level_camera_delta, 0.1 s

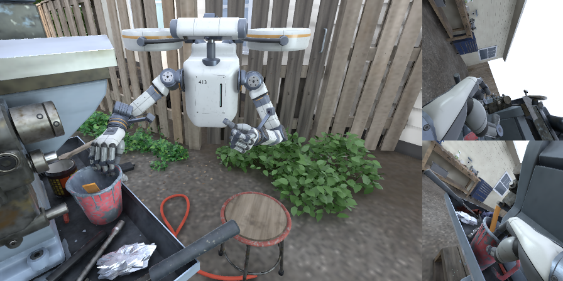R -292 399 547, 0 87 -50, -2 -50 -87, 1, tips 15 39 124, 20 58 125, 5 53 125, -12 52 122, -27 63 109. L 43 272 591, -83 -50 -24, -28 1 96, 30, tips 16 -16 107, 16 -78 107, 6 -44 74, -10 -40 66, -22 -39 60. Camera 1080, 0 48 88, 100 1 0

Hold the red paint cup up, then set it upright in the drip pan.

R501503500500500500506t499496500i500504500m500504500r500504500l500505500 L500500500500500500501t499500500i500500501m500500500r500500499l500500500
